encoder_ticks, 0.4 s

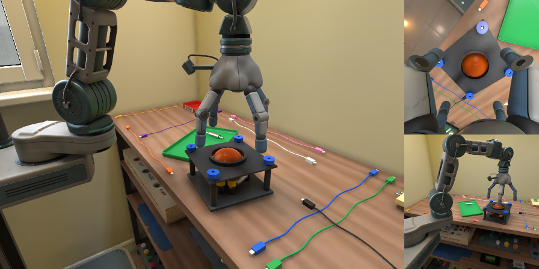R joints 44 7 14 91 1 75 -49, 417 -415 148, -1 0 -100, 100 -6 -1, 148, tips 0 -83 158, 84 0 158, 0 84 158, -84 0 158. Torso joints 572. Base. Camera 95 -787 345, 50 78 -38, 83 -55 -3
2548,2131,2204,3088,2058,2903,1495,148,0,-83,158,84,0,158,0,84,158,-84,0,158,572,0,0,2048

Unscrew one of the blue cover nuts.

2501,2200,2241,3042,2053,2911,1843,116,0,-65,158,67,0,158,0,67,158,-67,0,158,572,0,0,2048
